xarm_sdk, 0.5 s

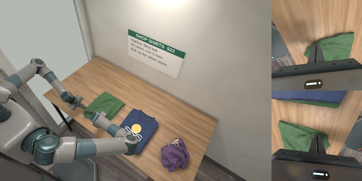R 500 -135 51, 34 14 -93, -94 0 -34, 4. L 500 105 52, 34 -14 -93, 94 -1 34, 4. Base. Camera 89 -698 1319, 53 33 -78, 57 -82 4
right.set_servo_cartesian([500.4, -135.1, 50.9, -159.7, 7.5, -87.3])
right.set_gripper_position(27)
left.set_servo_cartesian([499.8, 105.2, 52.1, 159.9, 7.5, 86.8])
left.set_gripper_position(29)
base.move(0.0, 0.0, 0.0)

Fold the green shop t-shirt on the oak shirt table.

right.set_servo_cartesian([497.4, -134.1, 42.7, -162.5, 7.5, -87.7])
right.set_gripper_position(0)
left.set_servo_cartesian([496.3, 99.8, 43.9, 162.1, 7.7, 87.2])
left.set_gripper_position(37)
base.move(-0.1, 0.0, 0.0)
